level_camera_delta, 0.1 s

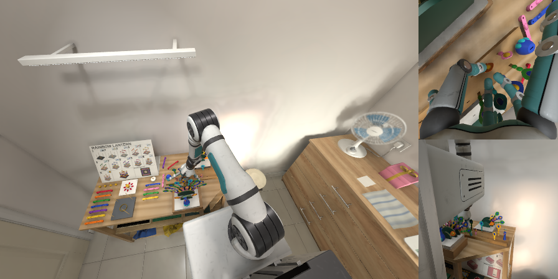R -183 959 501, -38 93 -1, -15 -5 99, 22, tips 0 -19 147, 113 -37 129, 11 15 147, -11 16 147, -113 -37 129. Base. Camera 1037, 0 74 67, 100 0 0

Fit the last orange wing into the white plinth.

R490509500500500500501t500500500i500500500m501500500r500500500l500500500 B500500500
